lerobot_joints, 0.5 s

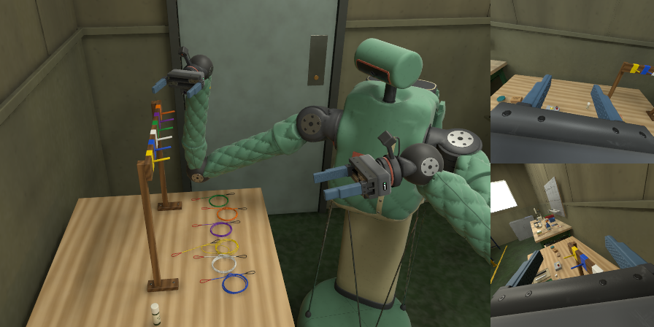R joints 21 55 48 134 -106 83 14, 501 -571 1372, 98 16 -7, 16 -99 0, 110. L joints 72 35 -39 117 -114 56 15, 761 20 1355, 59 -79 -16, -80 -58 -12, 70. Torso joints 617. Camera 1506 249 1842, -76 -42 -49, -49 87 0
{"right_j1.pos": 21.4, "right_j2.pos": 55.0, "right_j3.pos": 47.9, "right_j4.pos": 134.0, "right_j5.pos": -105.6, "right_j6.pos": 82.9, "right_j7.pos": 13.6, "right_grip.pos": 100, "left_j1.pos": 72.3, "left_j2.pos": 35.3, "left_j3.pos": -39.1, "left_j4.pos": 117.5, "left_j5.pos": -114.4, "left_j6.pos": 56.1, "left_j7.pos": 14.8, "left_grip.pos": 64, "t1.pos": 616.5}

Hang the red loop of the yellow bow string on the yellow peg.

{"right_j1.pos": 21.4, "right_j2.pos": 55.0, "right_j3.pos": 47.7, "right_j4.pos": 134.1, "right_j5.pos": -105.7, "right_j6.pos": 82.8, "right_j7.pos": 13.7, "right_grip.pos": 100, "left_j1.pos": 73.7, "left_j2.pos": 27.6, "left_j3.pos": -45.2, "left_j4.pos": 120.5, "left_j5.pos": -125.5, "left_j6.pos": 64.3, "left_j7.pos": 26.3, "left_grip.pos": 41, "t1.pos": 616.5}
